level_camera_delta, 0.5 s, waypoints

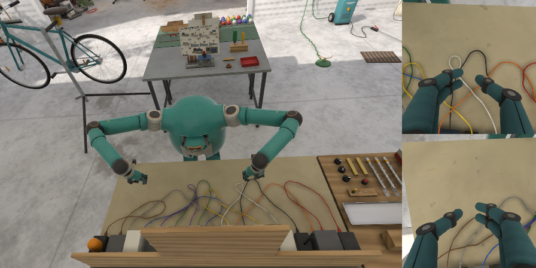R -447 1045 617, 6 97 22, 100 -6 -3, 22, tips 0 -20 145, 12 19 147, -12 19 146. L 174 1043 604, -5 98 22, 100 5 -1, 22, tips 0 20 146, 12 -18 147, -12 -19 146. Base. Camera 2038, -7 74 67, 100 10 0

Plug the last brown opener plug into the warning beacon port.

done
